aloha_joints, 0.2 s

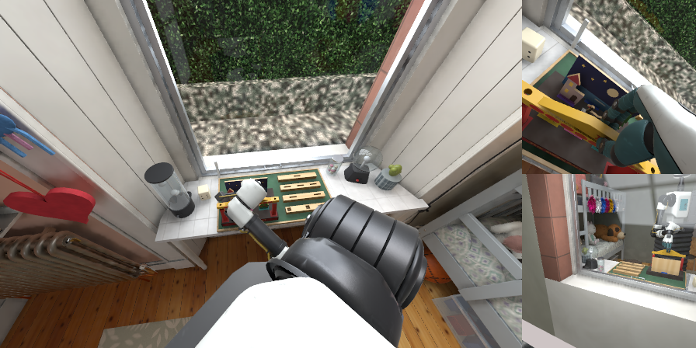R joints -10 7 122 -18 -82 40, 366 -331 916, 0 0 -100, 77 -63 0, 10, tips 15 34 124, 23 59 126, 7 59 125, -10 42 57, -21 42 52. Torso joints 444. Base. Head -47 49. Camera 55 -80 1547, 44 -47 -76, -73 -68 0
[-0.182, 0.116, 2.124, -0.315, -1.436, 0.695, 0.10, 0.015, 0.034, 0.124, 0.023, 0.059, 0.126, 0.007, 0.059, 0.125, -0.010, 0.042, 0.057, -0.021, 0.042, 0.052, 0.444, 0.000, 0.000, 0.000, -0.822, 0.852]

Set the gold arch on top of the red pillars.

[-0.190, 0.114, 2.109, -0.318, -1.415, 0.702, 0.00, 0.017, 0.043, 0.122, 0.022, 0.054, 0.124, 0.006, 0.056, 0.124, -0.010, 0.042, 0.057, -0.021, 0.042, 0.052, 0.444, 0.000, 0.000, 0.000, -0.820, 0.852]
